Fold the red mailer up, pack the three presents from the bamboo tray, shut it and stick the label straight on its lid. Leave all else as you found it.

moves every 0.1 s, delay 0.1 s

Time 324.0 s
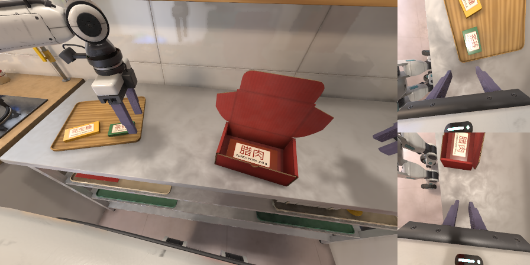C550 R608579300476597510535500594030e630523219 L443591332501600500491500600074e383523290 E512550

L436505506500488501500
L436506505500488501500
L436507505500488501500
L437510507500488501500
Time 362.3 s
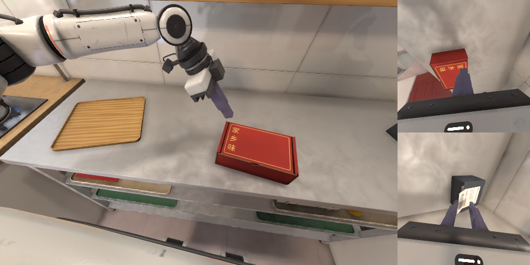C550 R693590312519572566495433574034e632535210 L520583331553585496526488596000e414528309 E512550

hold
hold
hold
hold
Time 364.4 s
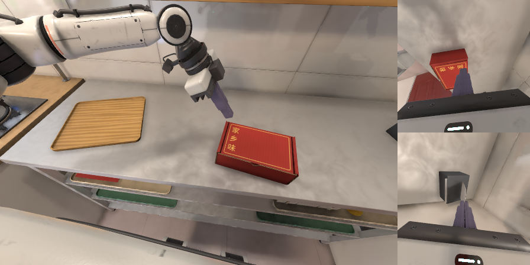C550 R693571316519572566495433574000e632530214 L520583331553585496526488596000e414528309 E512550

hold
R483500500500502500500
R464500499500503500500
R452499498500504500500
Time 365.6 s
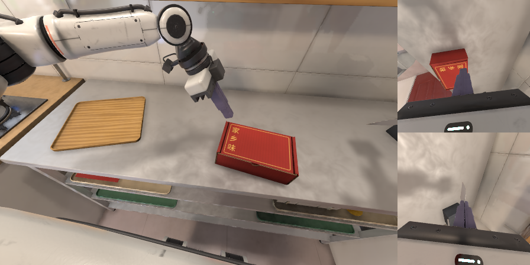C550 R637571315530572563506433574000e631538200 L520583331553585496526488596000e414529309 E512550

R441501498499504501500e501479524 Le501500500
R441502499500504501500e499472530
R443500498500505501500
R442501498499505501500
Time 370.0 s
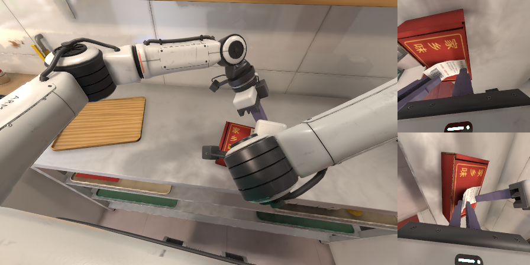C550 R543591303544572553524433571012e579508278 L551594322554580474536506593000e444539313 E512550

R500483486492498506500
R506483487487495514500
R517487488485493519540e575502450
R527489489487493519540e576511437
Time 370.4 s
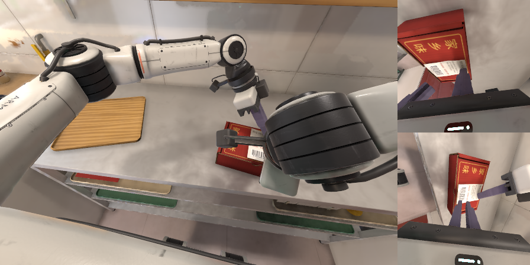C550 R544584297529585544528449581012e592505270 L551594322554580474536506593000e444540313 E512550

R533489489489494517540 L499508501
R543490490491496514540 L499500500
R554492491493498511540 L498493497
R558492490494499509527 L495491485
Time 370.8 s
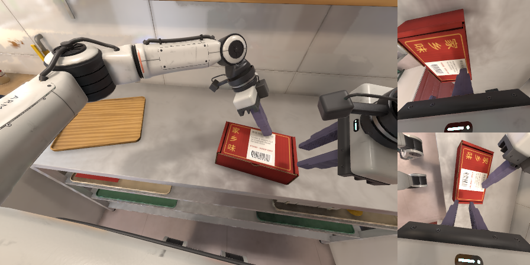C550 R561579292503595531532470590044e622515240 L551593321554580474536506593000e444539313 E512550

R557492488494500508500 L491494475
R549493490494500507500 L492503480
R539495493496500505500 L496509491e495499500
R522498496498500502500 L499512497
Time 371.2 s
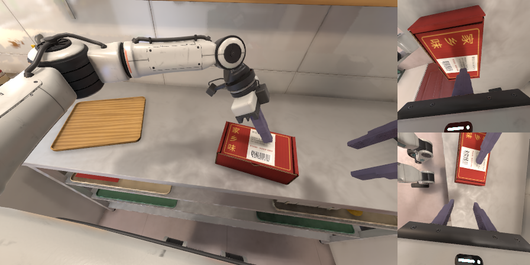C550 R584575288490597523534481592060e631529214 L548593313553581475536505593000e439537313 E512550

R508499499 L500512499
L499510500
L499508500
L499500499
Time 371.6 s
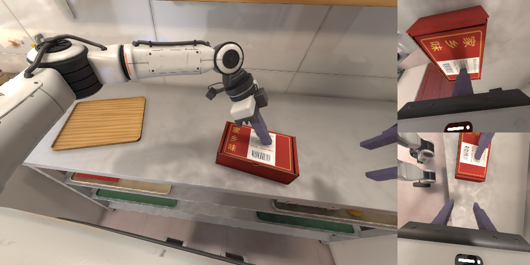C550 R587575287489597523534482592060e632531210 L548594313555580475536505593000e438538313 E512550

L498492496
L494489483
L491494474
L493503480
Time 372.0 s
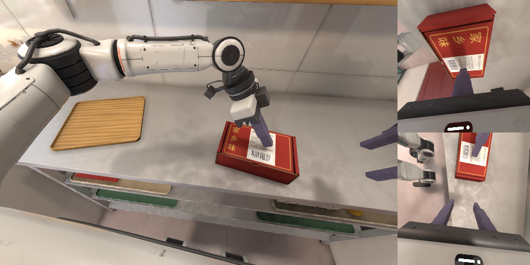C550 R587575287489597522534483592060e632531210 L546591308554581475536505593000e437536313 E512550

L497509491e497500500
L499513497e499502500
L500514499
L500510500
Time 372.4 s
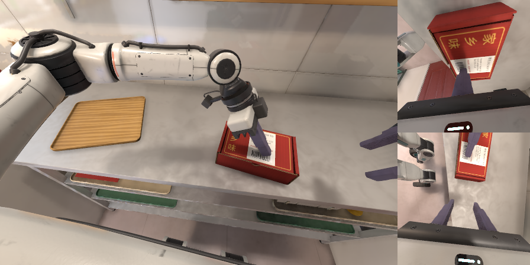C550 R587575287489597522534483592060e632531210 L545594304554580475536505593000e434536313 E512550

hold
hold
hold
R500501501499500500500
R501501501
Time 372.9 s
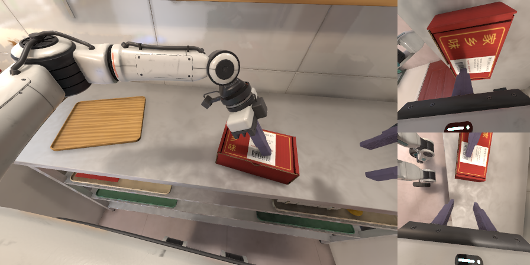C550 R587575287489597522534482592060e632531210 L545594304555580475536505593000e434536313 E512550

hold
R501500501
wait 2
L499494500
L496477500500500502540
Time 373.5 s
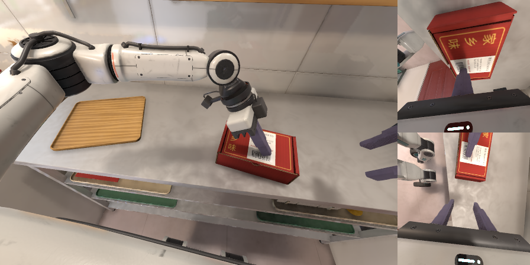C550 R588575287489597522534483592060e632531211 L545594304555580475536505593000e434536313 E512550

L483466502503499502540
L465468505506498502540e467472494
L452476507507497503540
L446483508508496504540
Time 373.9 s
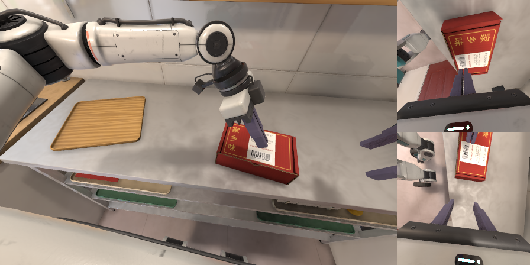C550 R587575287489597522534483592060e632531211 L537583305553583480534502594015e426528312 E512550

L444486508508496504524
L443487508508496504500e452488479
L444487508509496504500e453489475
L446487507508497504500
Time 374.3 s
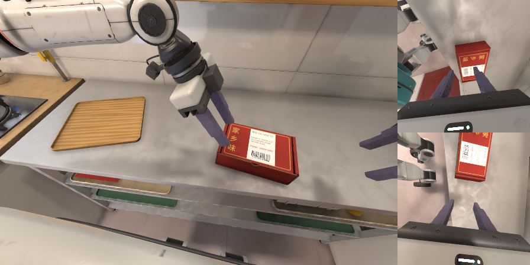C550 R587575287489597522534483592060e632531211 L512576309549587494527491596060e404522304 E512550

L455490506506497504500
L466492505505498503500
L480495503503499502500
L492499501
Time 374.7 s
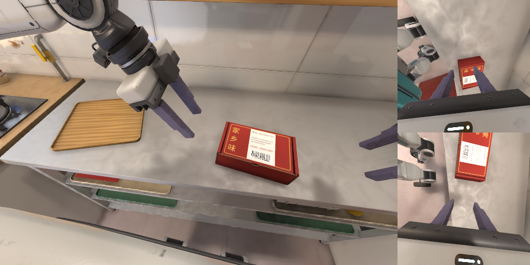C550 R587575287489597522534483592060e632531211 L492571311546589506523481595060e388521294 E512550

L498500501500500501500
hold
hold
hold
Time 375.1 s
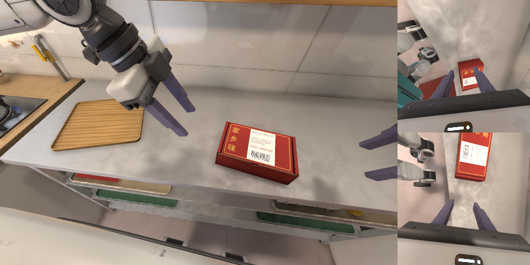C550 R587575287489597522534483592060e632531211 L490570312545589507523481595060e387521293 E512550

hold
hold
hold
hold
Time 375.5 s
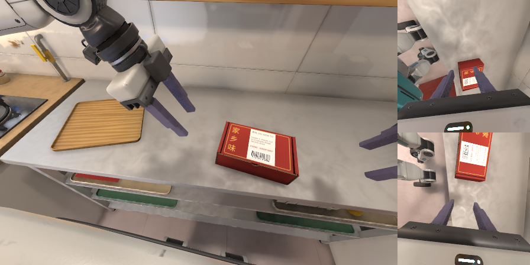C550 R587575287489597522534483592060e632531211 L490570312545589507523481595060e387521293 E512550

hold
hold
hold
hold
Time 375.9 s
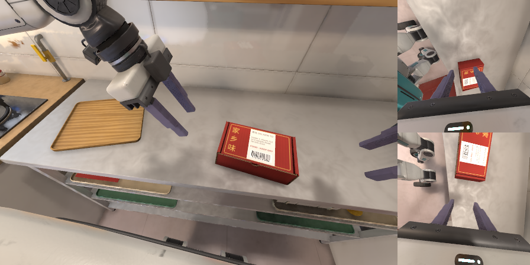C550 R587575287489597522534483592060e632531211 L490570312545589507523481595060e387521293 E512550

done
